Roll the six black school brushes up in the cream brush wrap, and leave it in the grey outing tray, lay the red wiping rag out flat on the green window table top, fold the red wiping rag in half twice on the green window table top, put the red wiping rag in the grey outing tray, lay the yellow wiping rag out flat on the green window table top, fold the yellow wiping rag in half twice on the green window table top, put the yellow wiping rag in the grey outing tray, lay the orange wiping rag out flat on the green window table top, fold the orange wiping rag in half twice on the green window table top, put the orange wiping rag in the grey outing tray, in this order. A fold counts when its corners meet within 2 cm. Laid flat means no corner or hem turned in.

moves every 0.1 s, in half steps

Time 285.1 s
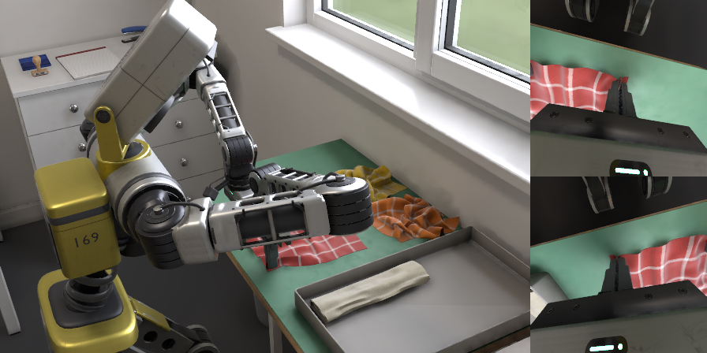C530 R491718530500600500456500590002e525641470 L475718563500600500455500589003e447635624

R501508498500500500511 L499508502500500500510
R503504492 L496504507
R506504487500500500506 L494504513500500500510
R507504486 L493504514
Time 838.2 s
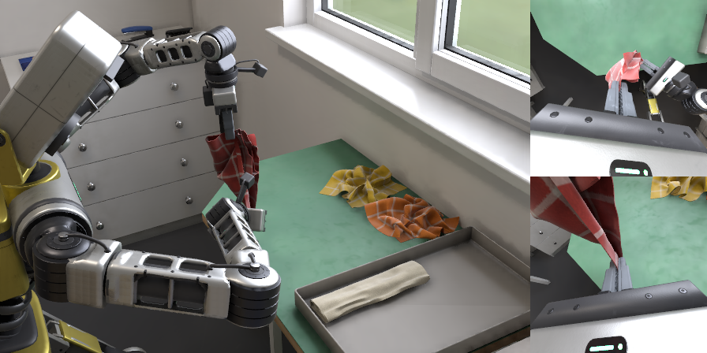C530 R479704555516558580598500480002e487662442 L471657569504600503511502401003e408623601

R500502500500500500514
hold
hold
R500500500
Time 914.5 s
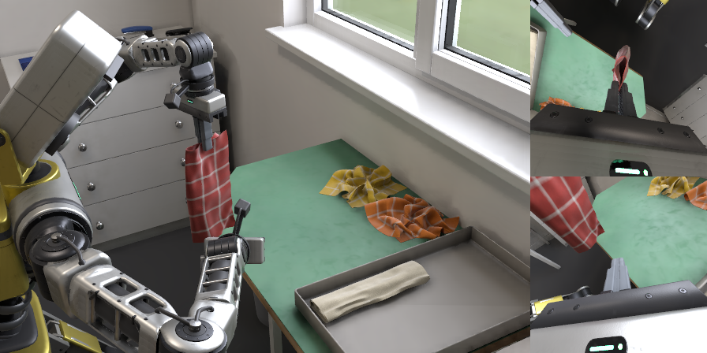C530 R477694517506553585600500493000e470651400 L458654552501600500431500572004e407619599

L490500492499538502500e498498499
L490500492500538500500e496494501
L492500493500536500500e494488498
L492500493500536500500e496492499
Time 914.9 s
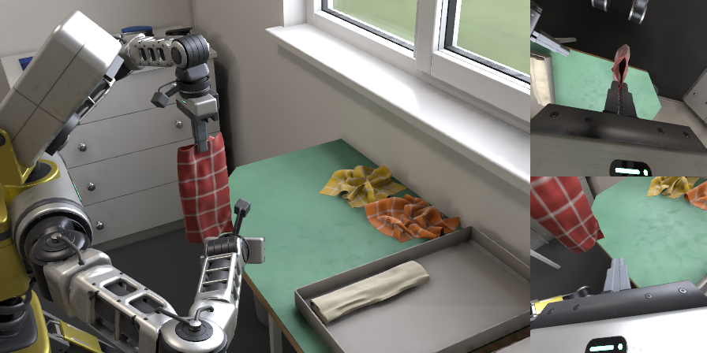C530 R477694517506553585600500493000e470651400 L456655551500600500453500588004e406618599

L492500493500536500500
L494500494500536500500
L494500494500536500500
L494500494500538500500
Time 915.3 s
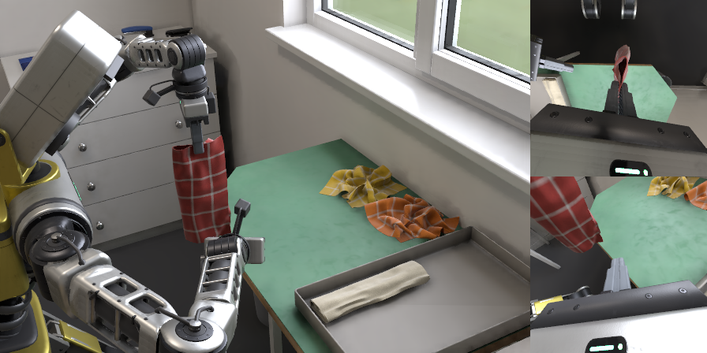C530 R477694517506553585600500493000e470651400 L455655549501600500478500598004e406618599

L493500496500538500500e502502501
L495502496500536500500e494488498
L495502496500536500500
L496502494500538500500e498498499
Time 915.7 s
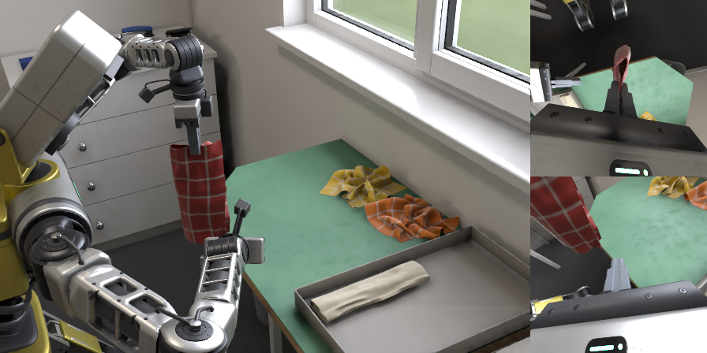C530 R477694517506553585600500493000e470651400 L454655548501600500506500600004e406618600

L495504496500538500500
L495504496500538500500
L495504496500536500500
L495506496502536501500
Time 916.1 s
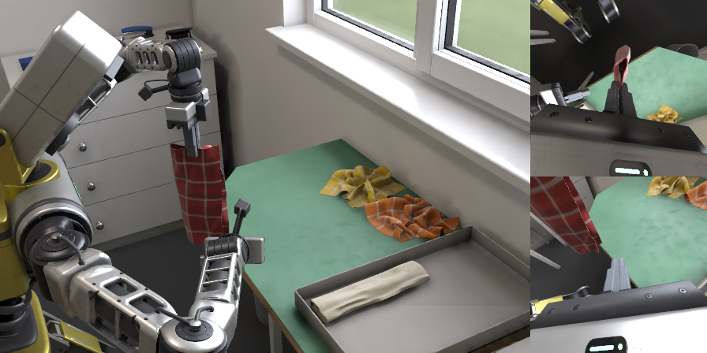C530 R477694517506553585600500493000e470651400 L453656547501600500533500594004e406619600

L495506496502536501500
L497506497500536500500e502504501
L497506497500534500500e496494501
L496506499500534500500e492488499
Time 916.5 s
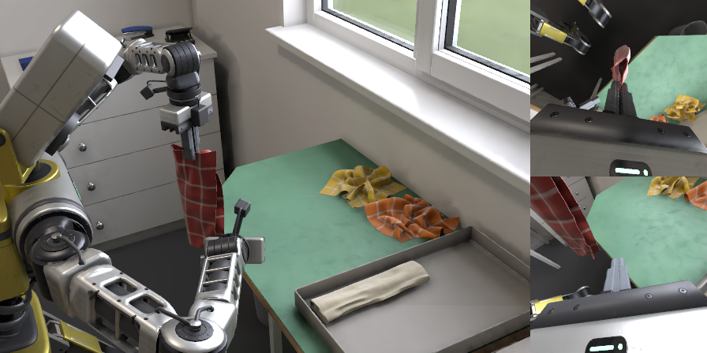C530 R477694517506553585600500493000e470651400 L452657547500600500557499582004e407620600

L496506499500534500500
L498510499500532500500
L499512497500532500500
L496516499500532500500
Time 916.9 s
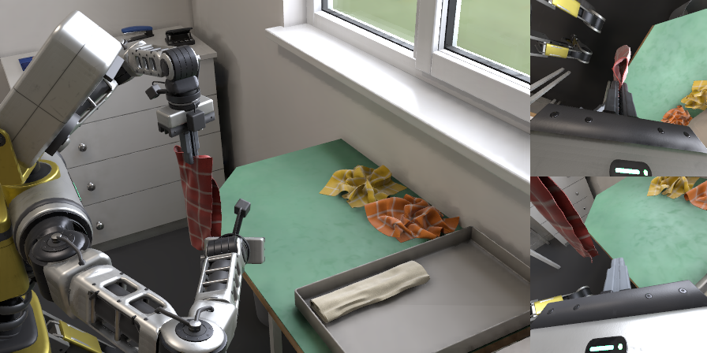C530 R477694517506553585600500493000e470651400 L451659546501600500575500566004e407621601

L496516499500530500500
L498516499500526500500
L500516500500522500500
L500516500500516500500
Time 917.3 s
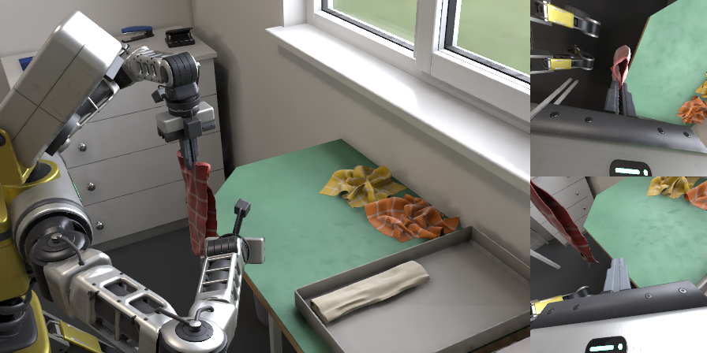C530 R477694517506553585600500493000e470651400 L451663546501600500586499551004e407624602

L500514500500512500500
L500512500500510500500
L500512500500508500500
L500512500500506500500
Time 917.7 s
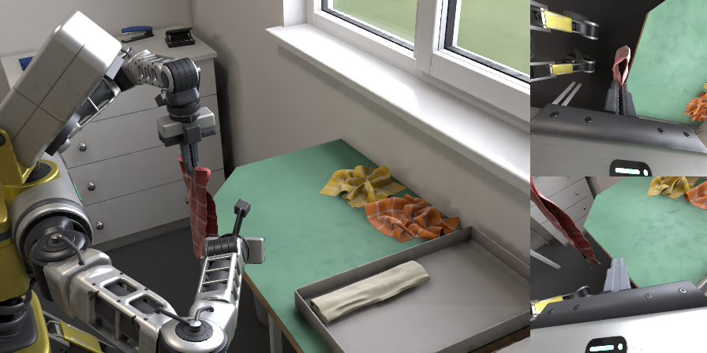C530 R477694517506553585600500493000e470651400 L451666546501600500589500545004e408626602

L500510500500504500500
hold
hold
hold
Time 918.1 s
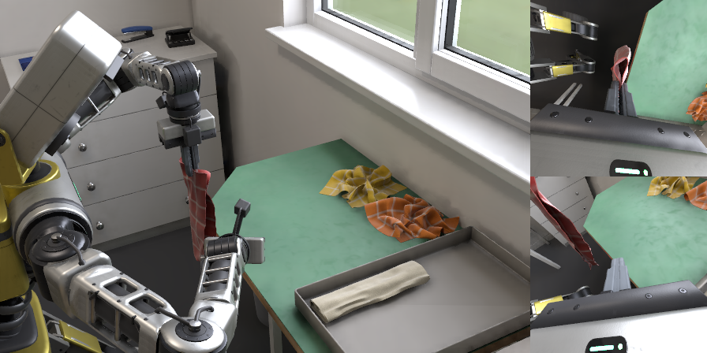C530 R477694517506553585600500493000e470651400 L451667546501600500590500544004e408627602

hold
L502508501e498496499
L502516501
L504520501
L506520502
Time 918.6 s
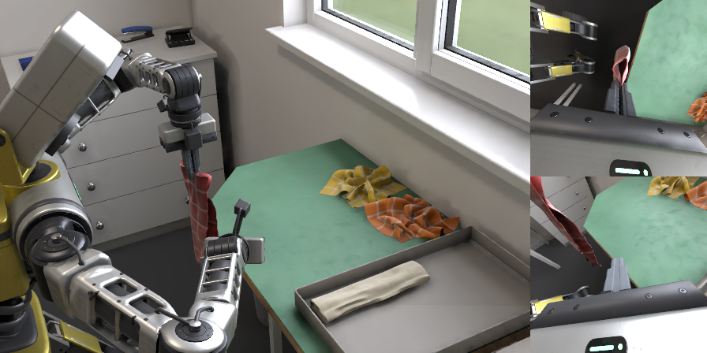C530 R477694517506553585600500493000e470652400 L451669546500600500590500544004e408627603

L509518505
L511516506
L513518506
L518518508
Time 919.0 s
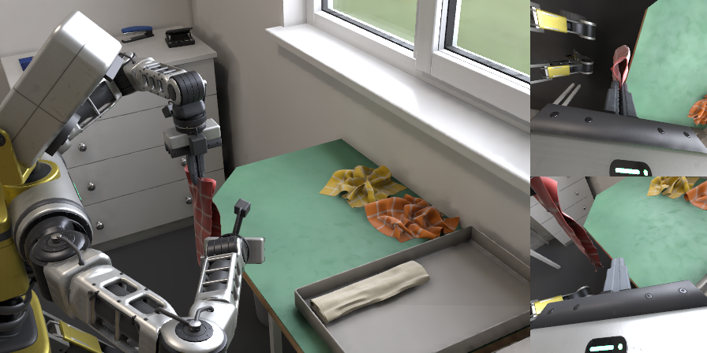C530 R477694517506553585600500493000e470651400 L453673547500600500590500544004e409629603

L525516513
L529514514
L533516515
L535516516
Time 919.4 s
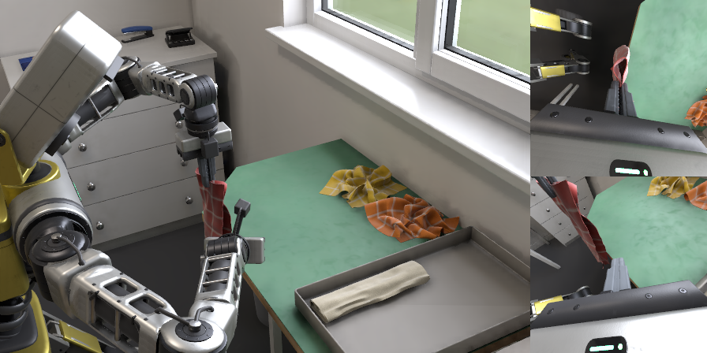C530 R477694517506553585600500493000e470651400 L459676550500600500590500544004e410632602

L538518517
L538518519
L540520520
L543520521
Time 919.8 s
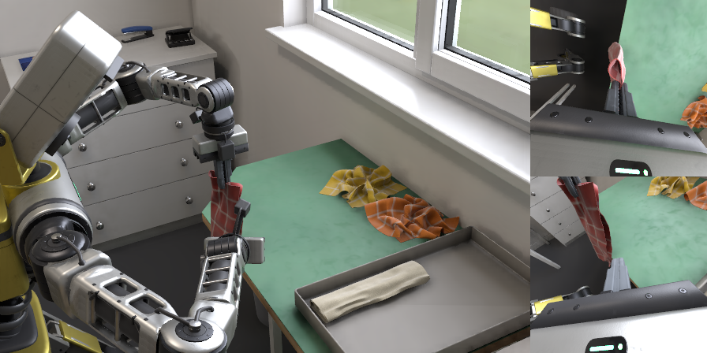C530 R477694517506553585600500493000e470651400 L468680554500600500590500544004e413635601

L543520521e515508488
L543518521e515504486
L542518519e518506483
L542520519
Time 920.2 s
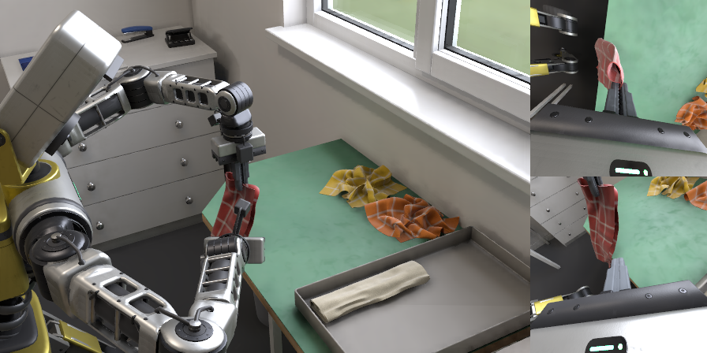C530 R477694517506553585600500493000e470651400 L477684559500600500590500544004e417637598

L540522520501500498500
L538520519
L538518517501500496500
L538518517
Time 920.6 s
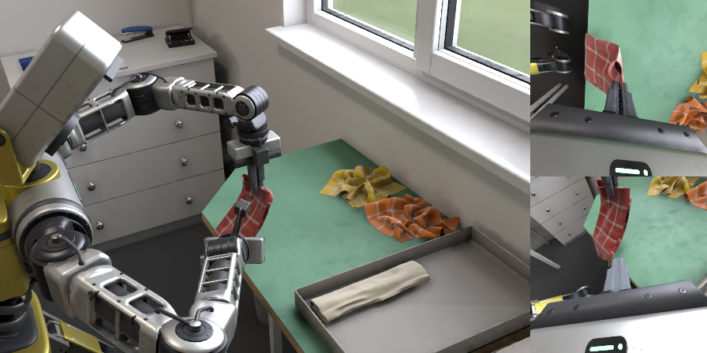C530 R477694517506553585600500493000e470651400 L485689563501600500590499544004e420639595

L537518517
L534516518503500497500
L532516517
L531516515501500496500
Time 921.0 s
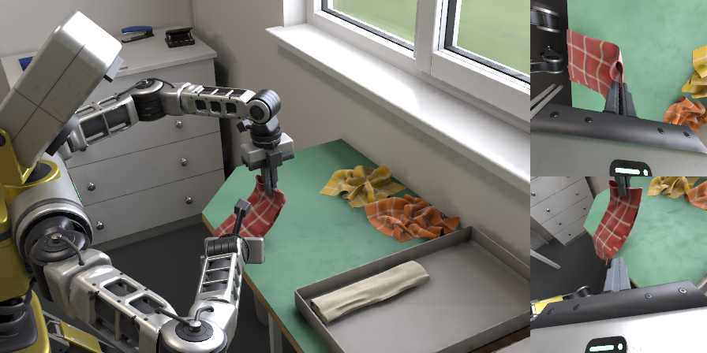C530 R477694517506553585600500493000e470651400 L493692567503600502590497544004e423642591

L529512514501500496500
L525506513501500496500
L522504510501500496500
L520502509501500496500
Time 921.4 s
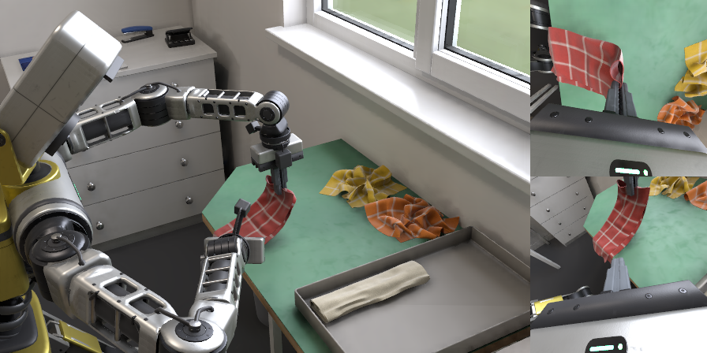C530 R477694517506553585600500493000e470651400 L498694569505600502590495544004e426643587

L516500508503500497500
L516498508504500495500
L514498507
L513496506501500496500
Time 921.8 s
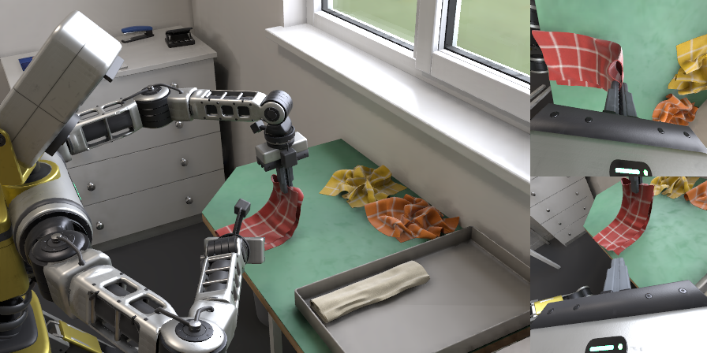C530 R477694517506553585600500493000e470651400 L502694571508600504589491544004e427643585

L509496503501500496500
L506494502501500496500
L504496501
hold
